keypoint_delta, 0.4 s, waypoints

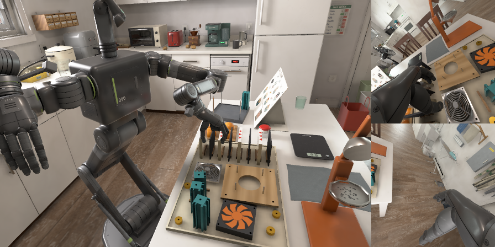R -358 293 436, 0 100 0, 57 0 -82, 96, tips 15 -12 123, 21 106 124, 4 106 125, -13 107 122, -28 104 102. L 85 508 791, 0 100 1, -100 0 7, 58, tips 15 -10 125, 24 -83 125, 6 -83 125, -10 -40 66, -22 -39 59. Base. Camera 1452, -3 47 88, 100 6 0

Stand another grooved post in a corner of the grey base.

R500500500500500500500500500 L441520369494500496504501504t500500500i500500500m500500500r500500500l500500500 B500500500
